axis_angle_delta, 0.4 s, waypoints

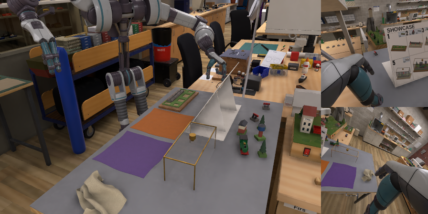R 544 -630 1254, 0 0 -100, 100 0 0, 119, tips 21 -14 152, 30 130 154, 6 130 155. L 527 344 970, 19 -38 -91, -90 -45 0, 49, tips 22 -10 153, 22 -103 154, 9 -54 92. Base. Camera 1547 -831 1506, -73 52 -44, 59 80 -3

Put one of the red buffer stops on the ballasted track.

right position: 0.1 0.0 0.0; rotation: -0.51 0.86 -0.04 0.1
left position: 7.5 3.9 -0.7; rotation: -0.70 -0.46 0.54 5.1; gripper: 4.7; thumb: 0.0 -0.2 0.0; index: -0.1 0.1 0.0; middle: 0.0 0.0 0.0
base: 0.0 0.0 0.0
